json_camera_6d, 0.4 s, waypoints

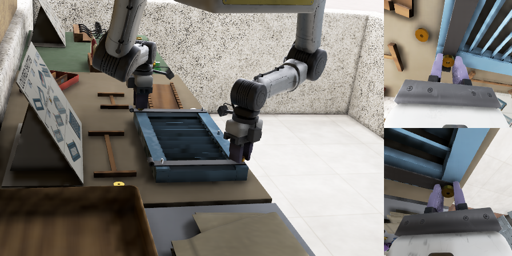R 130 74 1379, -10 93 36, 73 -18 66, 24. L -171 -82 1692, -9 93 36, 30 37 -88, 24. Base. Camera 1412, 9 -93 -36
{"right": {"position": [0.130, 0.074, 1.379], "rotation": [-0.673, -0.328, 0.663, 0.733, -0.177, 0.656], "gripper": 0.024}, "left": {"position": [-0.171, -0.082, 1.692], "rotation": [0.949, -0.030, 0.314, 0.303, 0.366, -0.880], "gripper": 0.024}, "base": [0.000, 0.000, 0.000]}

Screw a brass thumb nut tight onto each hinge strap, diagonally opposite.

{"right": {"position": [0.130, 0.074, 1.378], "rotation": [-0.169, -0.365, 0.916, 0.981, 0.028, 0.192], "gripper": 0.000}, "left": {"position": [-0.170, -0.081, 1.693], "rotation": [0.961, 0.174, -0.214, -0.261, 0.322, -0.910], "gripper": 0.000}, "base": [0.001, 0.000, 0.000]}
